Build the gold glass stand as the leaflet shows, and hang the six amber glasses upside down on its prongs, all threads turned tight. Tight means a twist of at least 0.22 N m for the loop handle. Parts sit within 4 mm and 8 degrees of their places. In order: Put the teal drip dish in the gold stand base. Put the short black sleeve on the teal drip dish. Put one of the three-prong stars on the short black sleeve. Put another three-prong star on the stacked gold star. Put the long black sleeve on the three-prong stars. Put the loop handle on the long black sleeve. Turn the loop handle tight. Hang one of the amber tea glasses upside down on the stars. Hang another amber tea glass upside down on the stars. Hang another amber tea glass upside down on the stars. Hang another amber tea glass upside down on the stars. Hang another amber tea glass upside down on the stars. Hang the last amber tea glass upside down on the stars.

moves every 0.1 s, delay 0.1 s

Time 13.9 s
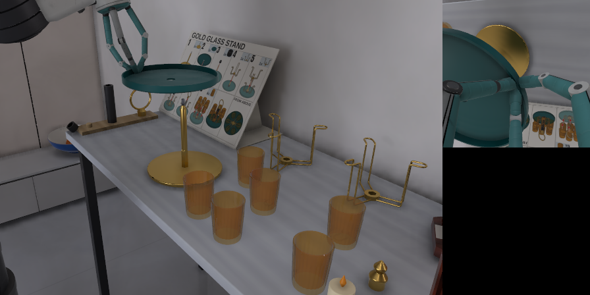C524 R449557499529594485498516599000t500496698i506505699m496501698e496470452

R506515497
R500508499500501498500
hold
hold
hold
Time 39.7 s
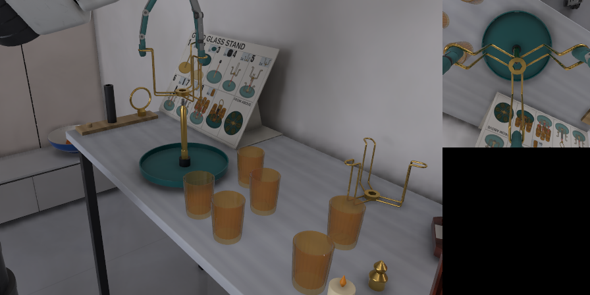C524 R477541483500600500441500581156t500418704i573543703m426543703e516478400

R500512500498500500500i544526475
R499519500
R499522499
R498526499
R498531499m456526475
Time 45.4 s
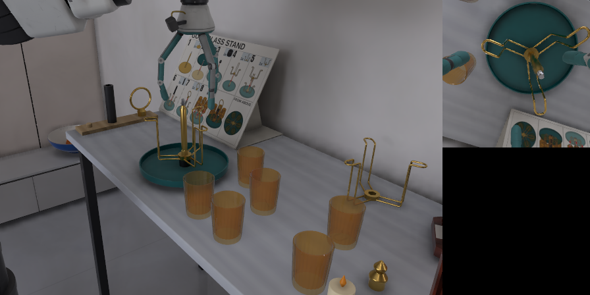C524 R490563479501600499460501591131t500428699i562536699m438536699e519492391

R570465479500532499500
R573474478500532499500e497512473
R576485477500532499500e497512476
R577492477500532499500
R578496477500532499500
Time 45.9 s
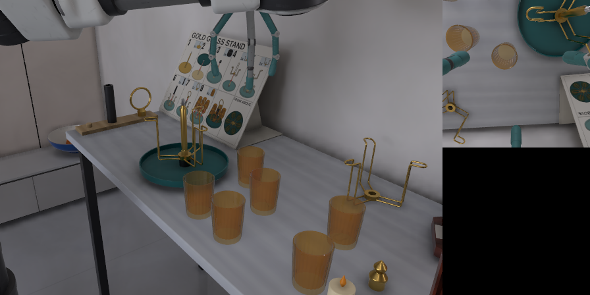C524 R516552471500600500499500600131t500428699i562536699m438536699e518495381

R578498477500532499500
R578502476500532499500
R577508477500533499500
R574518478500533498500
R570530479500533498500
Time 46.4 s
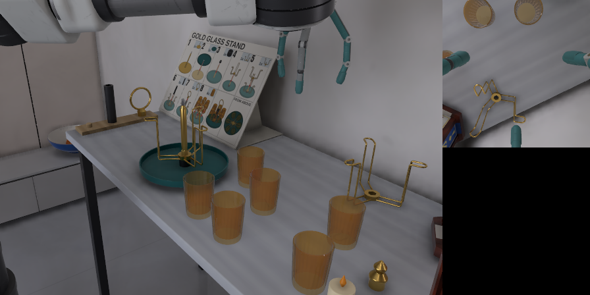C524 R548552462499600500542500591131t500428699i562536699m438536699e517499377

R564541481500532498500
R559549482500531498500e501500512
R552551484500529499500e502498516
R546547486500526498500
R536537489501521498500
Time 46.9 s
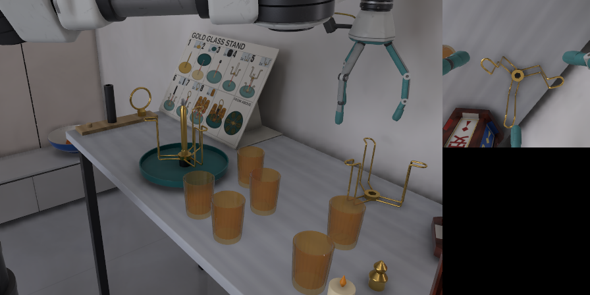C524 R575568454499600500577501563131t500428699i562536699m438536699e518500381

R526526492501515498500
R514514495501509499500
hold
hold
hold
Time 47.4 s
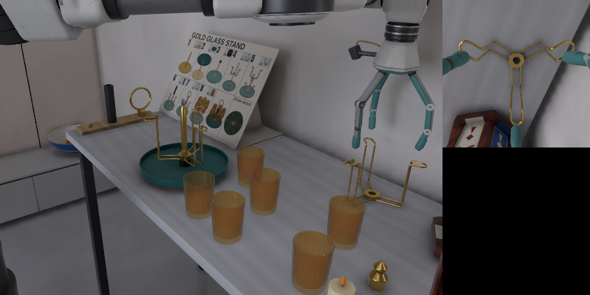C524 R586580451500600500589500546131t500428699i562536699m438536699e519500385

hold
hold
R498498499
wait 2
R498505499
R498513499
R498521499
R499524499
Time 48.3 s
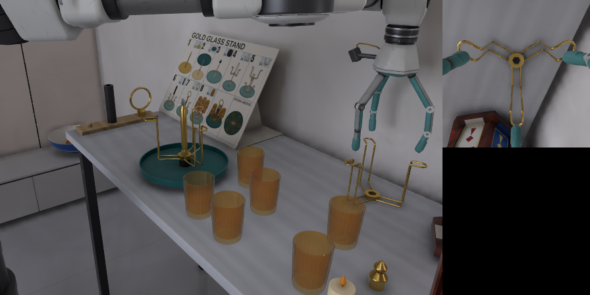C524 R586581451500600500589499546131t500428699i562536699m438536699e519500385

R498522499
R498517499
R498510499500499500500
hold
hold
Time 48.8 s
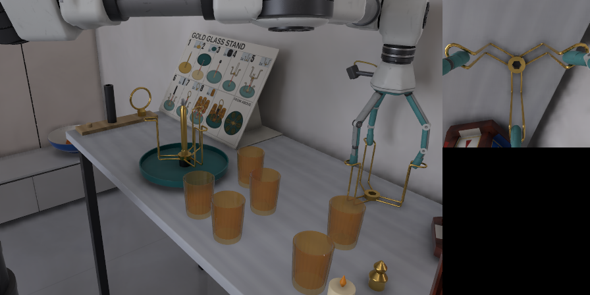C524 R586590451500600500589500546131t500428699i562536699m438536699e519501386

R498498499500500500500
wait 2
Rt500495500i505503500m496503500
Rt500489500i509505500m491505500
Rt500485500i513507500m487508500
Rt500484500i514508500m486508500
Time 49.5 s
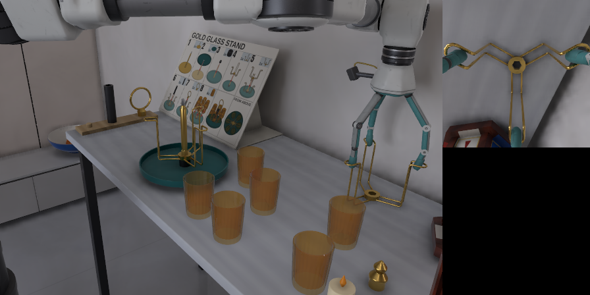C524 R586590451500600500589500546148t500419699i569540699m431540700e519502387

Rt500486500i513508500m486509500
Rt500484498i515509498m484511497
Rt500482496i516510496m482513495
Rt500480494i518512494m479514492
Rt500478493i520513492m477516491
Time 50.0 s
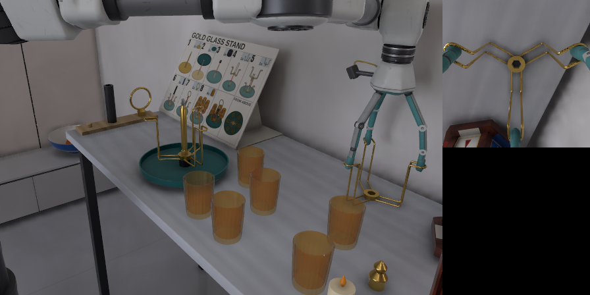C524 R586590451500600500589500546154t500415704i573541704m429539705e519501387

Rt500476491i522515490m475518488
Rt500475490i524517488m473520487
Rt500473489i525518487m470522485
Rt500471488i527520486m468524484
Rt500469487i529521485m466526482
R498500499i531523483m464528480
R498493499i533524482m462529478
R497483499i535526481m459531477
R489471502500499500500i537526480m457532475
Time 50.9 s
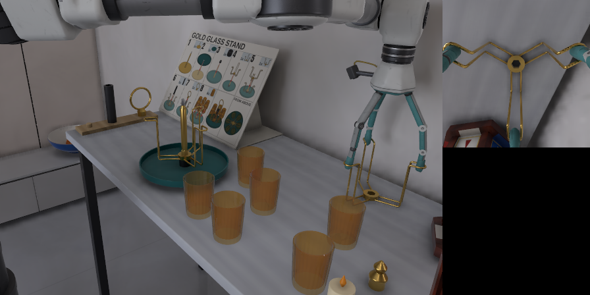C524 R586590451500600500589500546154t500415703i573541703m429539704e519501387

R478462505500497500500i539527478m456533474
R459461510500493500500i542527477
R443463514500490500500t500466487i543528476
R431465518500488500500i544528475
R426466520500487500500
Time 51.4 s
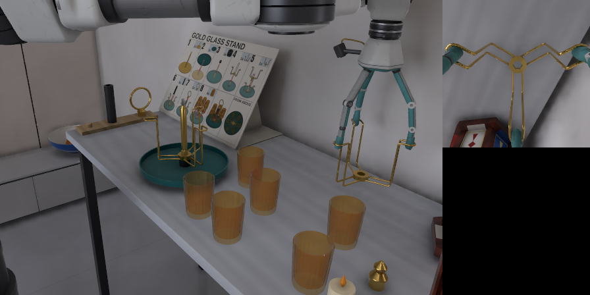C524 R573576455500600500585500553154t500418704i574544703m430543704e518502378

R424466520500486500500
R424466520500486501500m454529474
R425466520500486501500m454528474
R425467520500486501500
R425467520500486501500i543526475m453528474
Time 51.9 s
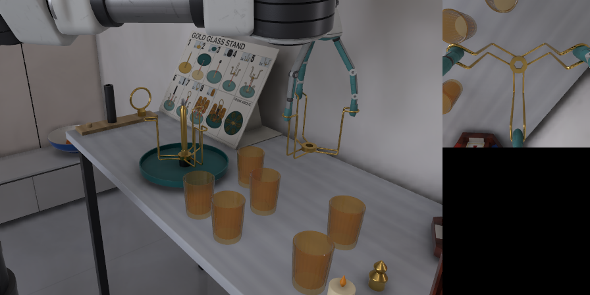C524 R547564463501600500575499566154t500419704i574544703m430543704e517503375

R425467520499486501500e501485515
R425467519500486501500m453527474e502481518
R425467519500486501500
R425467519500486501500m453527474
R425467520500487501500m453527474
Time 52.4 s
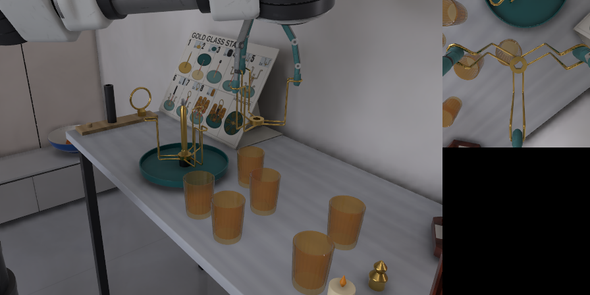C524 R514551472501600500559500581154t500418704i574544703m429543704e518494383

R425467520500487501500e499470533
R426468520500487501500i544525474m453527474e496466537
R431472517500487500500m453526474e494466535
R439480515500489500500
R458494510
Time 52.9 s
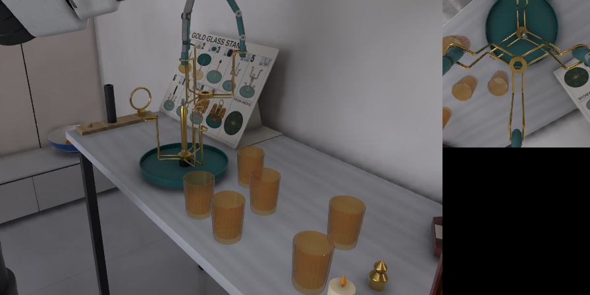C524 R485539480501600500543500590154t500418704i573543703m428541704e517481398

R476507505500496501500
R491510501i545525475
Ri546525475
hold
hold
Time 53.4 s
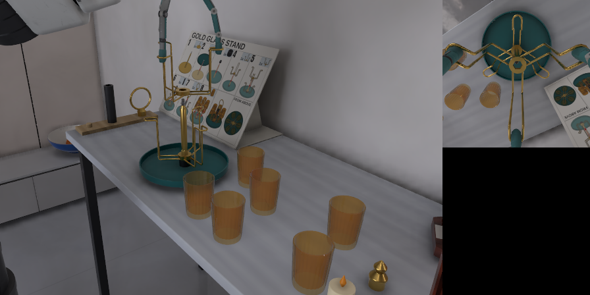C524 R478540483500600500539500592154t500417704i573543703m429541704e517480401

hold
R499505499499500500500i545524474
R499512499498499499500
R499519499
R498522500
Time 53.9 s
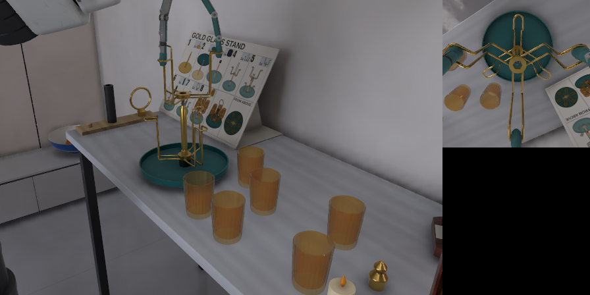C524 R478543482500600498538501592154t500417704i573543703m429541704e517480402

R498526500500500500500i546524475
R498531499
R499539499e504515495
R498547499
R499550499
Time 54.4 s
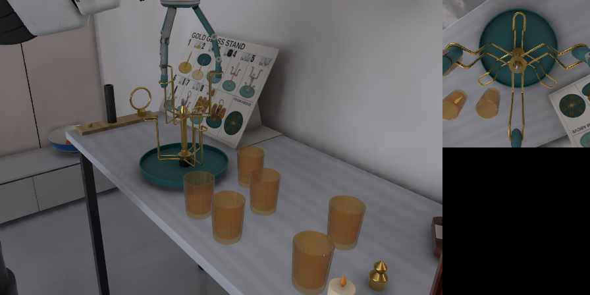C524 R478556482500600498538502593154t500417704i573543703m429541704e518485402

R498550499
R499542499
R498531499
R498518499
hold
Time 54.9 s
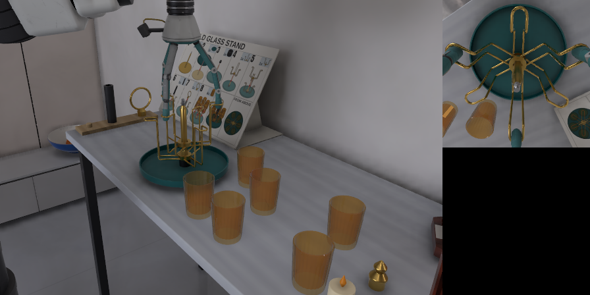C524 R478573482500600498538502593154t500417704i573543703m429541704e519491403

hold
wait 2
R499500500
R499502500
R499504500
R499505500i546524475
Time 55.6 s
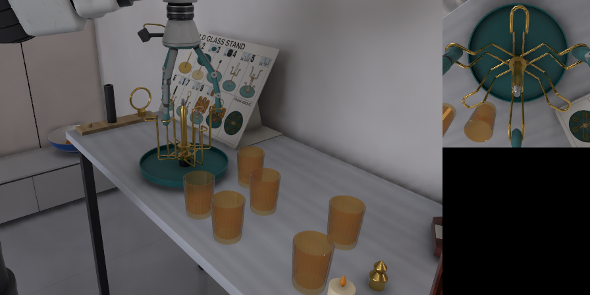C524 R478575482500600498538502593154t500417704i573543703m429541704e519492403

R499506499
R499506499
R499505499
Rm452526474
hold
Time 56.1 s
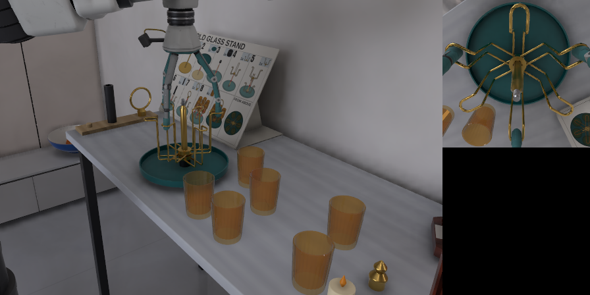C524 R478578482500600498538502593154t500417704i574543703m429542704e519493403

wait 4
R499499500
hold
hold
Rt500487494i515508492m484509492
Rt500497495i502501495m496502495
Rt500500496i499500496m499500496
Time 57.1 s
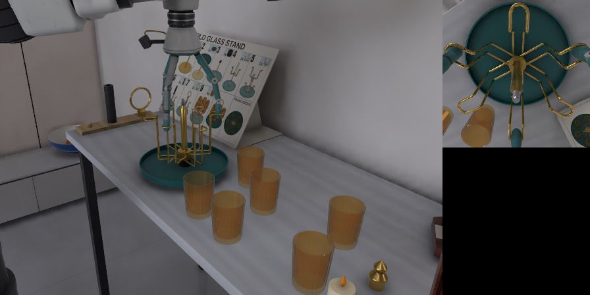C524 R478579483500600498538502593153t500417703i573542702m430541703e519494403

R499498499t500506498i494497498m504498498
Rt500503500i499500500m499501499
Rt500517502i479488503m521488502
Rt500534501i457475500m543475500
Rt500498499i502502499m498501499
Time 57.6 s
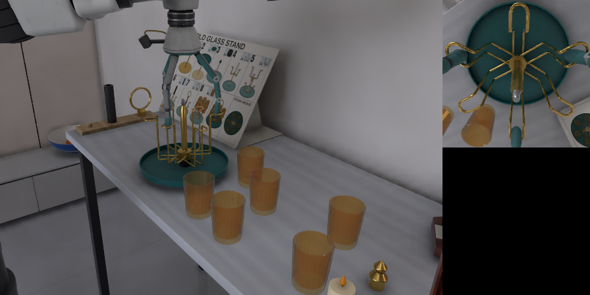C524 R478578483500600498538502593121t500431701i557533702m443533701e519494403

Rt500489498i514508498m486508498
Rt500496498i512507498m488507498
Rt500503499i501500498m499501498
Rt500496500i505503499m495503499
Rm493504500
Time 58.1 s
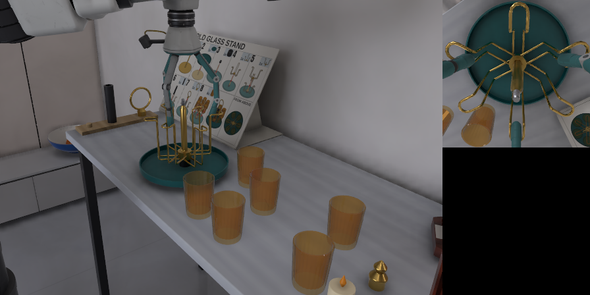C524 R478578483500600498538502593120t500433699i558533700m443533699e519494403

hold
hold
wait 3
R498490499t500505500i495497500m505497500
R497479501t500511500i490494500m510494500e499491497
R491464508500497500500t500511500i489494500m510494500e497483506
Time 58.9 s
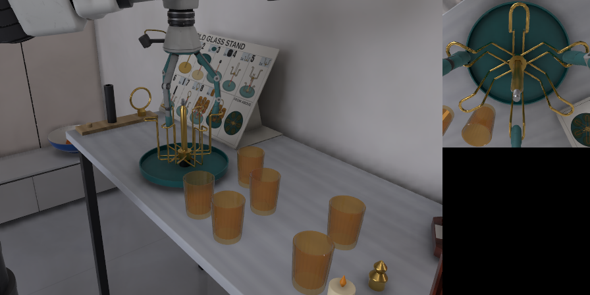C524 R478577482500600498538502593126t500431700i561535699m440535700e519493403

R483452517500494500500t500511500i489494500m510494500e494475519
R472445529500489500500t500512500i489494500m510494500e490468534
R464443539500486500500t500512500i489494500m510494500e486464545
R458446546500483500500t500512500i489494500m510494500e480462554
R453453551500482500500t500512500i490494500m510494500
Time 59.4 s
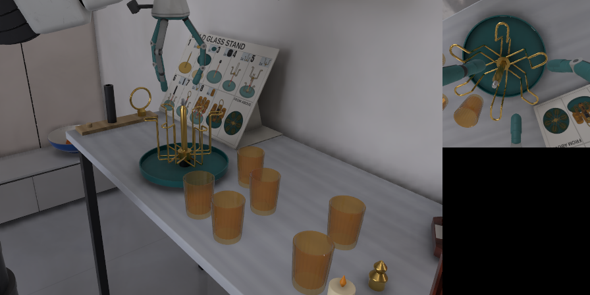C524 R468556494500600498524501597082t500453700i541524699m458524700e515480417

R449464555501481500500t500512500i490494500m510494500
R446475558501481500500t500512500i490494500m510494500
R444486561501482501500t500507499i492495499m508495499e463486567
R444493562501482501500t500522494i473484492m528484492e459491567
R444499563501482501500t500502500i498499500m502499500e456495564
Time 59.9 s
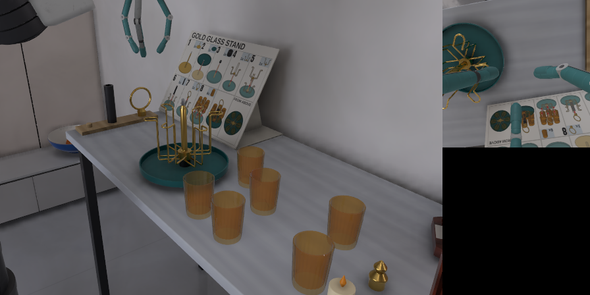C524 R448547518501600499499501600037t500474698i521512697m478512697e501470445

R444503562501482500500t500508499i491495498m510495498
R445513561501482500500t500490503i512507504m489507504
R447524558501482500500m493504502
R451538553501482501500
R456547549502482501500e459533545
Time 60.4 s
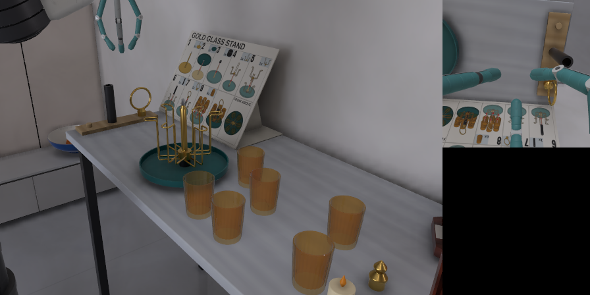C524 R429551541501600498476502597045t500470699i525514699m475514699e485472466

R461551542502483500500e461533539
R466549537502485500500e463532533
R473540528501488500500e470526524
R481530520501491500500e478521517
R489516512e489513508
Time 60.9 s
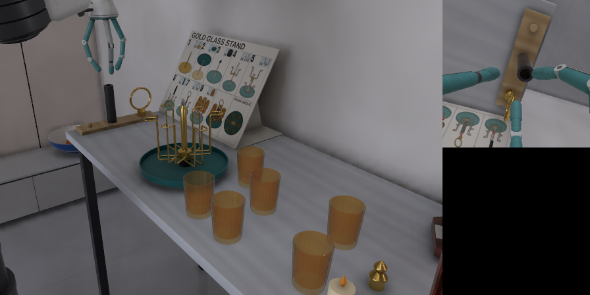C524 R415570557500600499456501590047t500469700i526515699m474515699e469485482

hold
hold
hold
hold
R498507498
R498516497500500500500
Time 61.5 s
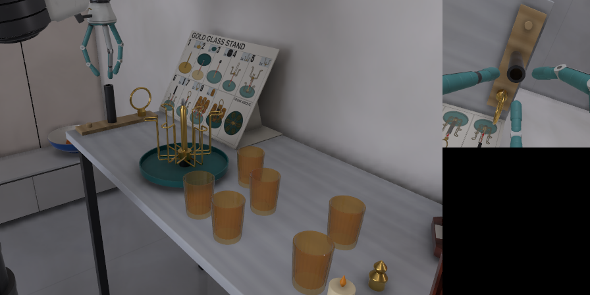C524 R413573559500600500453500588047t500469700i526515699m474515699e466487484

R498526497
R499530498
R499527499
R499521499
hold
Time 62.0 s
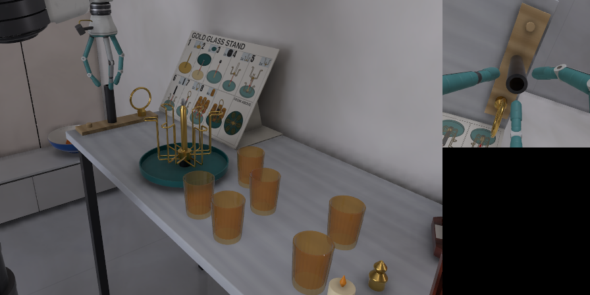C524 R413583558500600500453500588047t500469700i526515699m474515699e466493485

R498505499
hold
hold
hold
Rt500503500i498499500m502499500
Rt500505500i496498500m504498500
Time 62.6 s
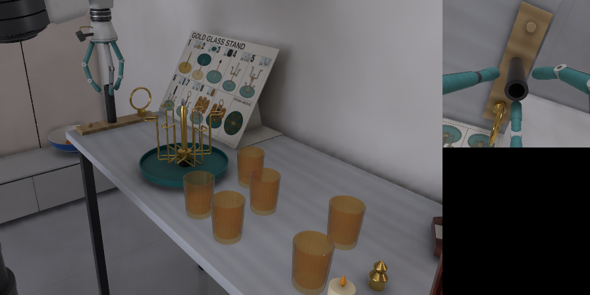C524 R413586558500600500453500588047t500469700i526515699m474515699e466495485

Rt500505500i496498500m504498500
Rt500505500i496498500m504498500
Rt500505500i496498500m504498500
Rt500505500i496498500m504498500
Rt500505500i496498500m504498500
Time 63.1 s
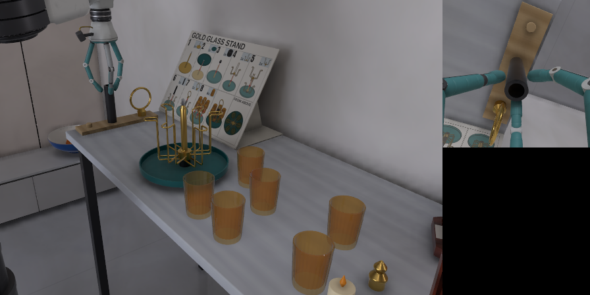C524 R413586558500600500453500588032t500478699i519511699m480512699e466495485

Rt500505500i496498500m504497500
Rt500505500i496498500m504497500
Rt500501500i499499500m501499500
Rt500508497i490493496m511493496
Rt500516494i480488492m521488492
Rt500521492i474485489m526485489
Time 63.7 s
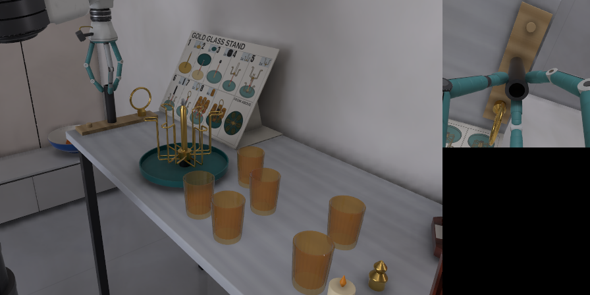C524 R413586558500600500453500588024t500482700i516510699m483510700e466495485

Rm525485489
Rt500519493m525484489
hold
hold
R499490500
R499481500e498488499
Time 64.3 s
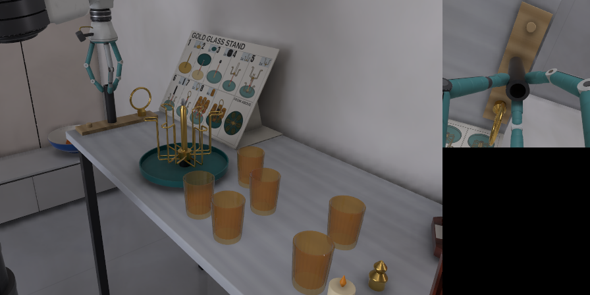C524 R413586558500600500453500588022t500484699i516510699m485510699e466495485

R499469500
R500463498
R507460490
R516461480
R529463466
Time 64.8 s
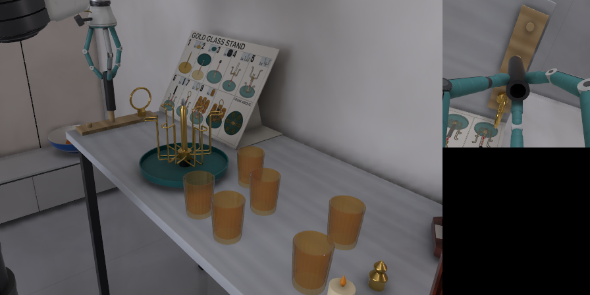C524 R415572556500600500453500588022t500484698i516510699m485510699e469486482

R539467454e548478463
R545469447e554479454
R547470443e554482449
R547471442t500518494i474486489e552485445
R547470442e547487444
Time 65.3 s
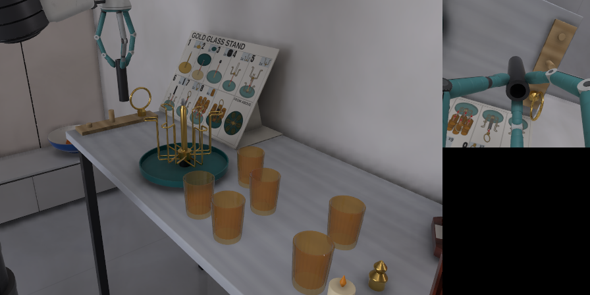C524 R432560536500600501453499588022t500484699i516510699m484510699e490478464

R548471442e544488440
R547471442
R548471443
R547471443
R548471443
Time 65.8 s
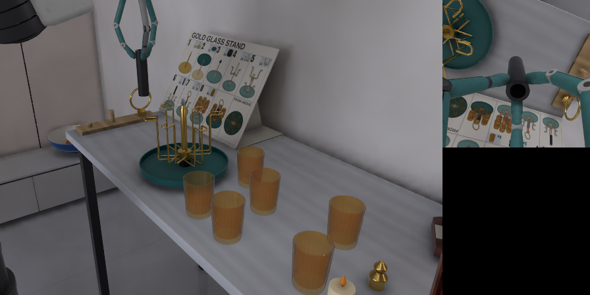C524 R450550515500600501453499588022t500484699i515510699m484510699e503475444

R547471442e527505431
R547471442e523506429
R546471443
R543476448
R537484456
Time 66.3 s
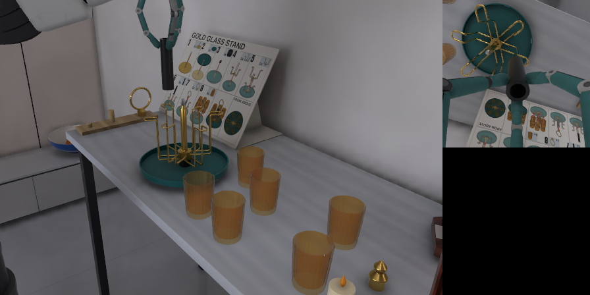C524 R469538492500600501453499588022t500484699i515510699m484510699e514477416

R524497470
R512508484
R503510494
Rt500517494m526484488
hold
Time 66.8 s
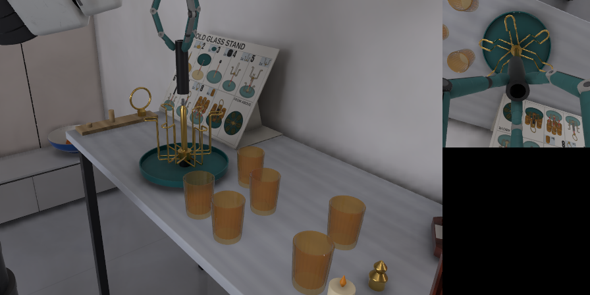C524 R478539482500600500453500588022t500484699i515510699m484510699e517482402

hold
hold
R499505499501500501500
R499512498503500501500
R499518497
R499522498
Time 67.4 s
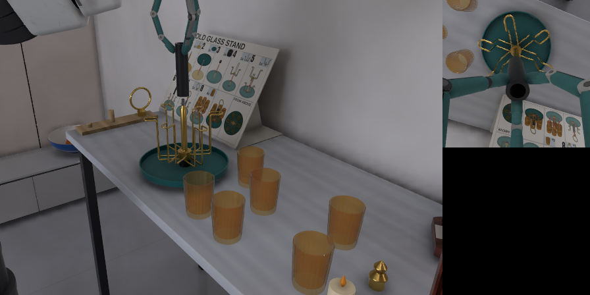C524 R478541483499600501453499588022t500484699i515510699m484510699e518484401

R498525499
R498529500
R498535499
R499541499e503515493
R498546499e503515493
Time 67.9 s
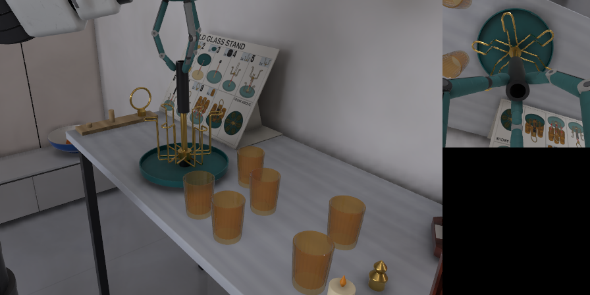C524 R478551482499600502453497588022t500484699i515510699m484510699e519489399

R499547499
R498545499
R499540499
R499529500
R499519500
